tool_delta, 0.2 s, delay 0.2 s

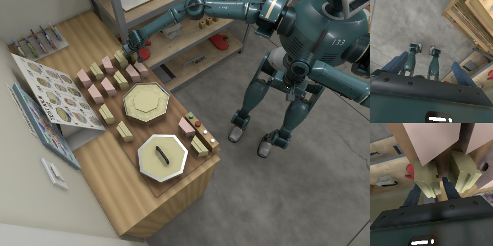R -275 1014 955, -30 87 40, -79 1 -61, 55. L 382 799 520, 0 100 0, -86 0 50, 110. Base. Camera 1872, 1 89 46, 100 -2 0

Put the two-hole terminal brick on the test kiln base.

R499500500500500500475
